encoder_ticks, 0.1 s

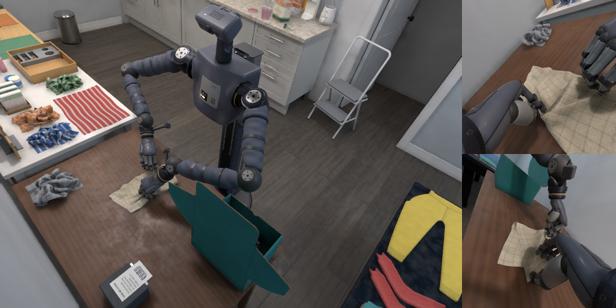R joints 54 53 -95 119 20 -22 41, 412 -55 22, 14 28 -95, 51 80 31, 38, tips 14 22 124, 21 75 125, 4 75 125, -13 76 122, -28 77 109. L joints 61 41 -88 106 42 -49 51, 509 68 26, -6 -11 -99, -88 48 1, 0, tips 6 -51 119, 21 -43 123, 4 -65 123, -13 -51 122, -28 -53 110. Torso joints 705. Base. Camera 868 768 1057, -55 -44 -71, -70 71 11
2665,2650,966,3406,2280,1800,2519,38,14,22,124,21,75,125,4,75,125,-13,76,122,-28,77,109,2747,2510,1047,3252,2522,1492,2627,0,6,-51,119,21,-43,123,4,-65,123,-13,-51,122,-28,-53,110,705,0,0,2048

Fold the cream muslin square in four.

2628,2658,983,3426,2248,1787,2528,47,16,13,125,21,75,125,4,75,125,-13,76,121,-28,77,109,2748,2510,1047,3251,2523,1492,2626,0,20,-78,102,17,-25,112,4,-58,121,-12,-51,122,-28,-54,110,704,0,0,2048
